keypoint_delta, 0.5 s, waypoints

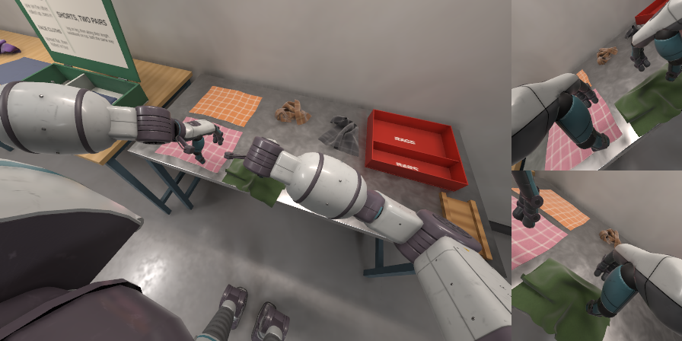R 34 581 396, 0 100 3, 31 -3 95, 62, tips 21 17 153, 30 99 154, 6 99 154. L -172 538 437, 3 100 4, -49 5 -87, 80, tips 21 -8 153, 30 -108 154, 6 -108 154. Base. Head 24 57. Camera 671, 0 84 54, 100 0 0

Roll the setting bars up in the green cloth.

R578495483495501483506500517t501491500i500508500m500509500 L569539510512498483475504509t500500500i500499500m500499500 E500500
